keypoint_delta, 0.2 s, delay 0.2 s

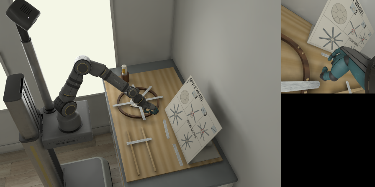R 45 1262 1148, 8 100 5, 95 -6 -29, 15, tips 14 20 91, 14 58 92, 5 36 62. Base. Camera 1330, -1 69 73, 100 2 0

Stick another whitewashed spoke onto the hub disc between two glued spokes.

R500500500495500501504500498t500499500i500500500m500500500 B477424501
